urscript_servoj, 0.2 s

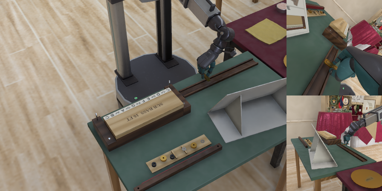R joints -5 72 132 -38 -79 105, 641 -63 55, 0 0 -100, -2 -100 0, 0, tips 15 38 121, 15 66 122, 7 34 79, -8 29 72, -16 30 63. Torso joints 696. Base. Camera 1743 -938 1334, -64 30 -71, 48 87 -7
servoj([-0.0829, 1.2531, 0.132, -0.6579, -1.3826, 1.8410])
rq_move(255)
set_thumb([0.015, 0.038, 0.121])
set_index([0.015, 0.066, 0.122])
set_middle([0.007, 0.034, 0.079])
set_ring([-0.008, 0.029, 0.072])
set_little([-0.016, 0.030, 0.063])
set_torso([0.696])
set_base([0.000, 0.000, 0.0000])

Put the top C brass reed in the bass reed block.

servoj([-0.0545, 1.2846, 0.125, -0.6593, -1.3916, 1.8000])
set_thumb([0.016, 0.049, 0.116])
set_index([0.017, 0.053, 0.120])
set_middle([0.007, 0.033, 0.075])
set_ring([-0.008, 0.028, 0.068])
set_little([-0.016, 0.030, 0.060])
set_base([0.000, 0.000, -0.0002])
